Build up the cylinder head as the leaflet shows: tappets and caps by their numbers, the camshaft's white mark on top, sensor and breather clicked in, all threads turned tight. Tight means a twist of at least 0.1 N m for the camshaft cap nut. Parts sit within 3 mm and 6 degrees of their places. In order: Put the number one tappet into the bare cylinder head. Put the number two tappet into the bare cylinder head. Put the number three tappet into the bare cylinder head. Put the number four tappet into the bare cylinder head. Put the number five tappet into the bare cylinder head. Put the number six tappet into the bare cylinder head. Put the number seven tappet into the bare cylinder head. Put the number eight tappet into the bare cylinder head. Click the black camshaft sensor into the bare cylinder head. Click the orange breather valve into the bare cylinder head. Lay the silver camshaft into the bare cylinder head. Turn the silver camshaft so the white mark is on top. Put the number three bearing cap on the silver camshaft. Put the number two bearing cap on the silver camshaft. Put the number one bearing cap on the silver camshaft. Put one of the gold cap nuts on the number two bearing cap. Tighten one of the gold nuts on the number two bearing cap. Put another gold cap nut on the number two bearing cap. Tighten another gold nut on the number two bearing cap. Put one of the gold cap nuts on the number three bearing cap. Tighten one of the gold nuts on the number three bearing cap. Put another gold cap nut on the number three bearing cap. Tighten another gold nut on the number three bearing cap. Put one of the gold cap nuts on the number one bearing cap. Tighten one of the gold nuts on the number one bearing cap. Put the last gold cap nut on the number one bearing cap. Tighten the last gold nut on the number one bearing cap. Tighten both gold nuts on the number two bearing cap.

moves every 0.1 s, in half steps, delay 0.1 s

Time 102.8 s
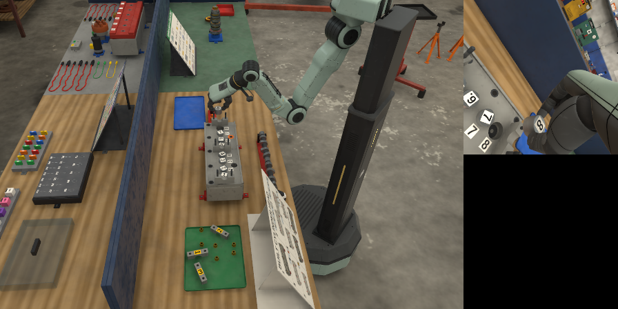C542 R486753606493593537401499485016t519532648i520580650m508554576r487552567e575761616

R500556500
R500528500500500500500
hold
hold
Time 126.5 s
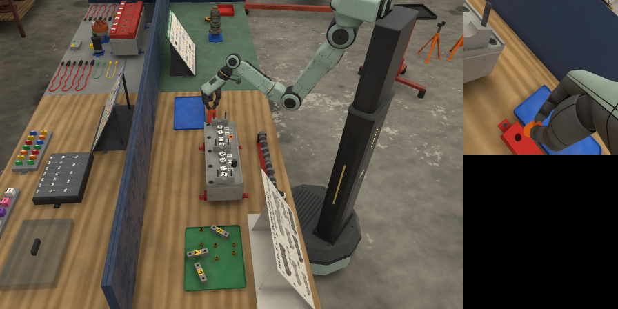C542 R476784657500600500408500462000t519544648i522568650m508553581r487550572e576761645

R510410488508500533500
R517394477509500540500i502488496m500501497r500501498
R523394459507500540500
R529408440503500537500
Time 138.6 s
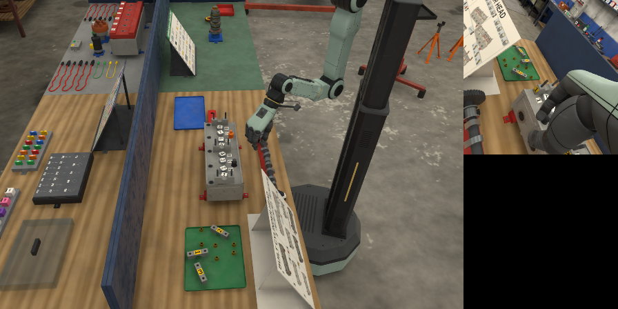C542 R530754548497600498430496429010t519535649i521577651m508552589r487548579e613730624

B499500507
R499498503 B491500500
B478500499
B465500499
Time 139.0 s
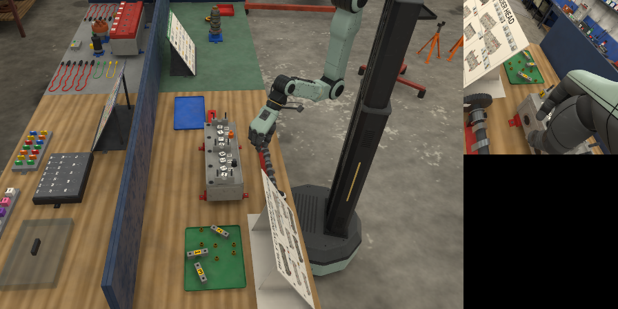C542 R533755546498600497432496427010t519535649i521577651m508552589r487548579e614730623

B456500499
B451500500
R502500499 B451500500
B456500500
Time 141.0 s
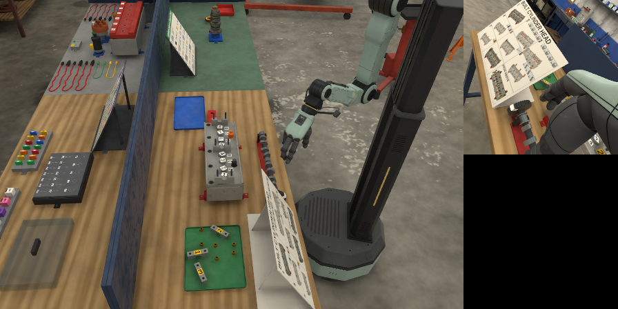C542 R566754538497600497432496427111t519489648i529621651m507617650r487548579e647730616

hold
hold
R490512508500510500500t500505501i501502499m500498500
R477528519502520499500t500509501i501498499m500495500
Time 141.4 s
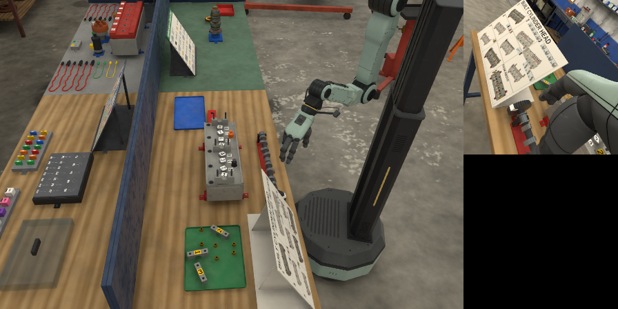C542 R566755538497600497431496428115t519488648i530620651m508625650r487548579e647730616

R465546532503534497500t500511501i501495499m500491500
R452558542503544497500t500511500i500493499m500490500
R446566548503550497500t500511500i500492499m500489500
R446568548503552497500t500511500i500491500m500489500
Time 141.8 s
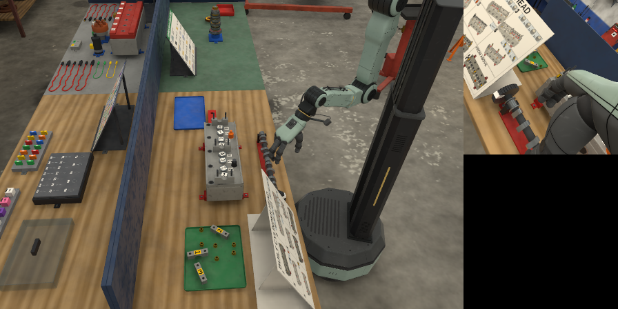C542 R557766546499600500414499450094t519501649i531613650m508615650r487548579e647730617

R448568548501550497500t500511500i500490500m500489500
R449564545501548497500t500511500i500489500m500489500
R460550536501538497500t500510500i500489500m500489500
R471534526502526499500t500498500i500501500m500498500
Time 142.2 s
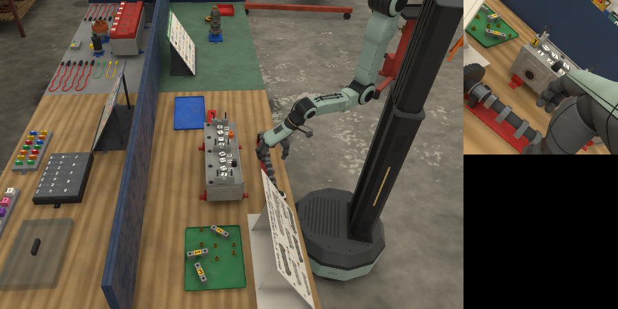C542 R546780556503600500401503484068t519514649i531600650m508602650r487548579e645730614

R486516514502514499500t500505499i500497499m500496499r500500499
R497504503t500498500i500498500m500498500r500500501
R500500500501500502500t500503500m500495500
Ri500500501m500499500r500500501
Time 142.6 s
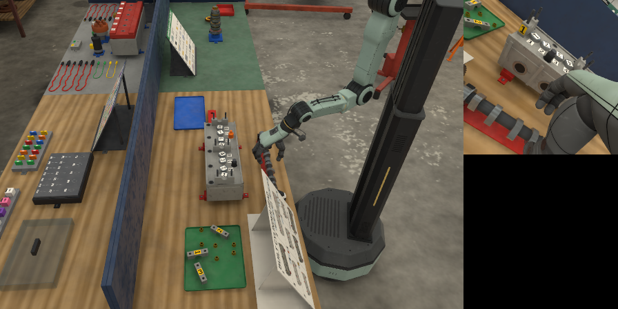C542 R543783559504600500400504493061t519517649i531596650m508597650r487548579e642730613

Rt501512499i500495500m500495499r500501498
Rt500501500i500498500m500498500r500501500
Rt500502500
R502514499t499497501i500499500r500500501
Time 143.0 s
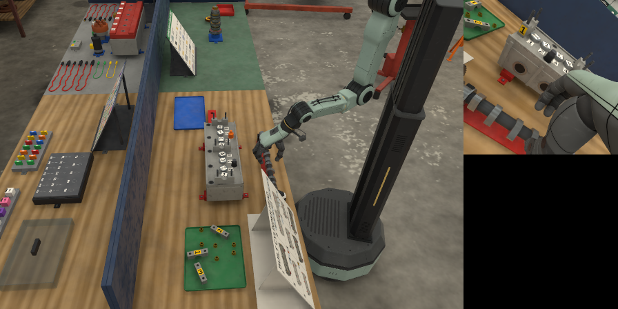C542 R543783559503600500400503493052t520522648i531593650m508593649r487549579e643730613

R503534497t500499500i500499500
R503548497
R501556497500498500500
R501550497
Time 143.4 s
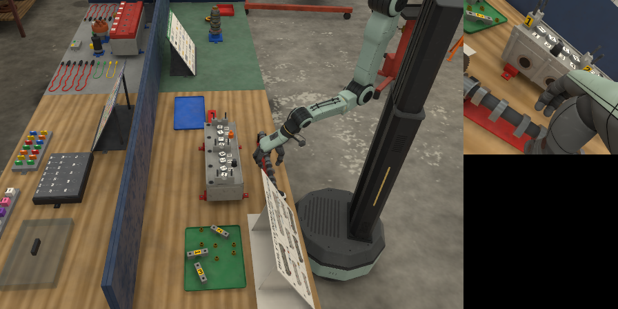C542 R544791558504600501400504492054t519520649i531593650m508593650r487549580e643730613

R500538500
R500520500
hold
hold
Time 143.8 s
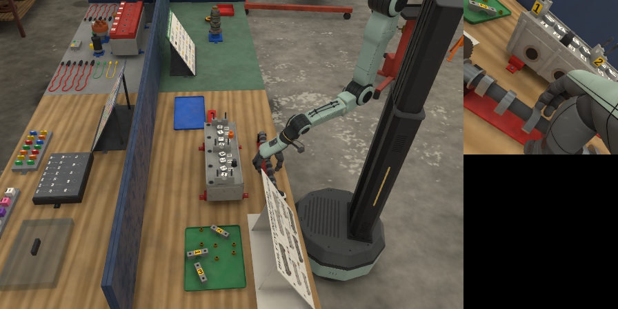C542 R544798558503600501400503492054t519520649i531592650m508593650r487549580e642730613

Rt500501500i500498500m500499500
Rt500504500i500495500m500495500
Rt500508500i500492500m500492500
Rt500511500i500490500m500490500
Rt500511500i500489500m500489500
Rt500510500i500489500m500489500
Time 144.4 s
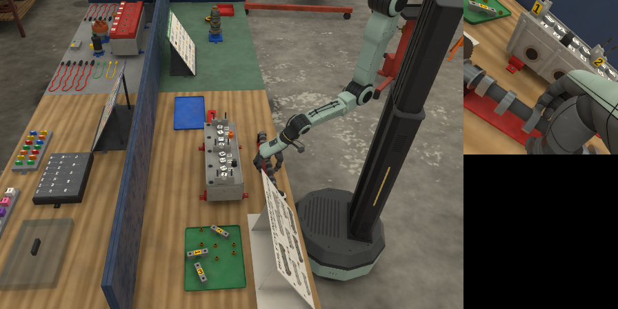C542 R544798558503600501400503492040t520527649i531585650m508586650r487549580e642730613

Rt500510500i500494500m500489500
Rt500503500i500494500m501500500
Rt500503500i500499499m500502499
Rt500506498i499494498m500494497r500500499
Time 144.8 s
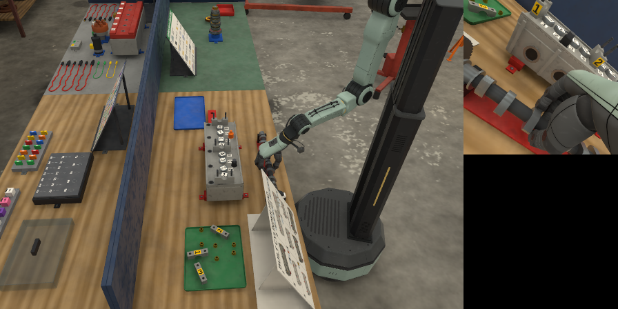C542 R544798558503600501400503492021t520537649i531576651m508577651r487549580e642730613

Rt501517495i498490497m499488496r500500496
Rt502521493i498487496m499486496
Rt502519493i498487496r500500496
Rt502520493m500487495r500500497
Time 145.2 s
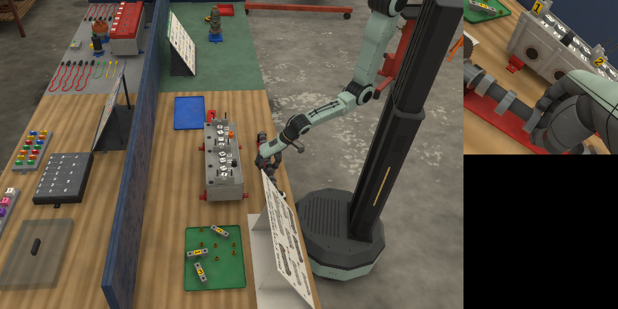C542 R544798558503600501400504492017t519540648i530574650m508576650r487549577e642730613

Rr500500497
Rr500500497
Ri499487496r500501497
R500496500
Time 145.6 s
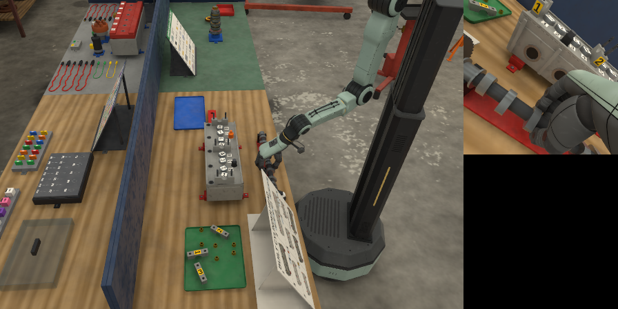C542 R544799558503600501400504492015t520541648i530574650m509576650r487549573e642730613

Rr500501497
R500494500t502520493r500501497
R500490500m498488495
Rt502522492i497486495m498487494r499501498
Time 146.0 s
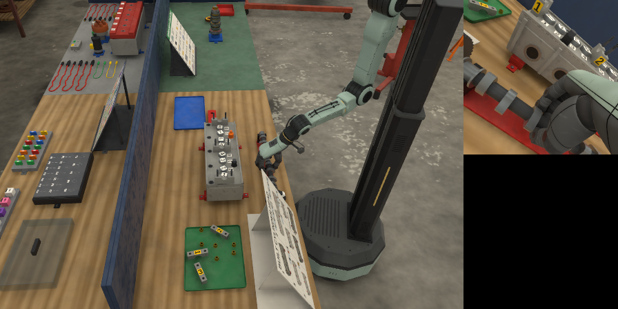C542 R544799558504600501400504492014t520541647i531573650m509575650r487550569e642730613

hold
hold
R500476500498500501500
R500462500
R500446500496500501500
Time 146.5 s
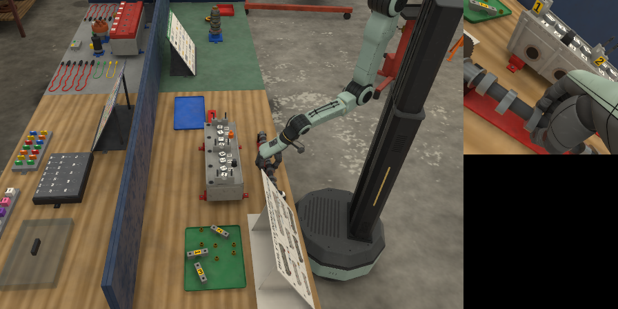C542 R544798558504600501400504492014t519541647i530573650m508575650r486551568e643730613

R499424498494500500500
R487414499
R467414498
R454420498
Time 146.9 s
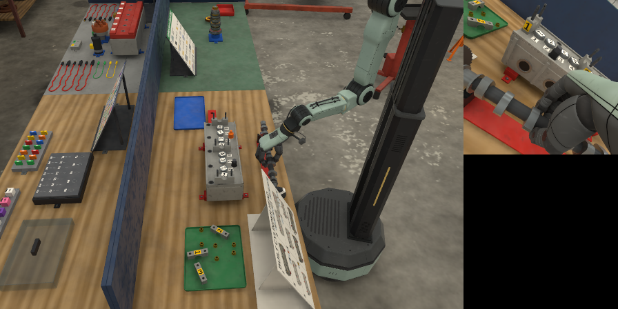C542 R543785557503600498400503492014t520541648i530574650m507574649r486551568e643730613

R447422496498500501500
R447424496
R447428496
R443430496
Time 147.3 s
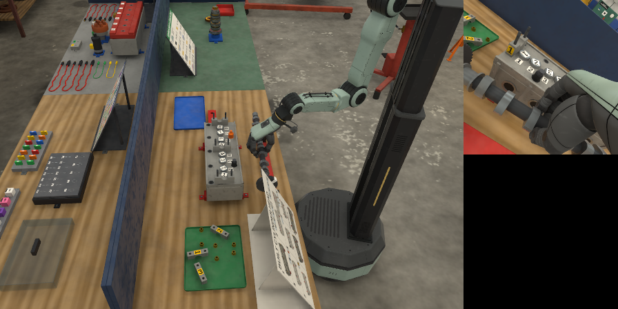C542 R532771557503600498400503492014t520541648i530574650m507574649r486551568e633729608

R437436496498502501500
R431444494
R428452495
R426460496
